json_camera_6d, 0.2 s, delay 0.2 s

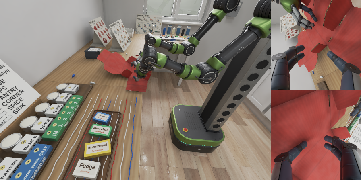R 15 -185 995, -50 86 3, -23 -11 -97, 45, tips 0 -32 145, 12 30 146, -12 30 146. L -10 -129 823, -38 -13 91, 6 98 17, 61, tips 0 40 146, 12 -39 147, -12 -39 147. Base. Camera 506, 4 -79 -62
{"right": {"position": [0.015, -0.185, 0.995], "rotation": [0.832, 0.493, -0.255, -0.233, -0.106, -0.967], "gripper": 0.045, "thumb": [0.000, -0.032, 0.145], "index": [0.012, 0.030, 0.146], "middle": [-0.012, 0.030, 0.146]}, "left": {"position": [-0.010, -0.129, 0.823], "rotation": [0.923, -0.116, 0.367, 0.057, 0.984, 0.168], "gripper": 0.061, "thumb": [0.000, 0.040, 0.146], "index": [0.012, -0.039, 0.147], "middle": [-0.012, -0.039, 0.147]}, "base": [0.000, 0.000, 0.000]}

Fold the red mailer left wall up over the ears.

{"right": {"position": [0.015, -0.176, 1.003], "rotation": [0.834, 0.487, -0.259, -0.237, -0.108, -0.965], "gripper": 0.070, "thumb": [0.000, -0.057, 0.146], "index": [0.012, 0.030, 0.146], "middle": [-0.012, 0.030, 0.146]}, "left": {"position": [0.034, -0.086, 0.798], "rotation": [0.612, -0.658, 0.438, 0.412, 0.738, 0.534], "gripper": 0.041, "thumb": [0.000, 0.024, 0.143], "index": [0.012, -0.026, 0.146], "middle": [-0.012, -0.025, 0.146]}, "base": [0.000, 0.000, 0.000]}
